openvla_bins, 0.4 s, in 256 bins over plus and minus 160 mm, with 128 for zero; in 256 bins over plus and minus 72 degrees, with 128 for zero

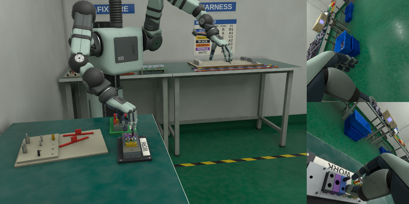R -82 88 943, 11 96 25, 94 -2 -34, 5, tips 12 26 105, 13 52 106, 5 37 62, -8 34 55. L 316 -207 1352, 2 96 28, -66 -19 73, 81, tips 13 10 103, 18 -89 104, 3 -89 105, -11 -90 102. Base. Camera 416, -3 -96 -27

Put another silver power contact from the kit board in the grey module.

61 130 130 128 136 130 25 128 126 128 128 129 128 128 128 128 128 128 128 128 128 128 128 128 128 255 128 128 128 128 128 128 128 128 128 128 128 128 128 128 128
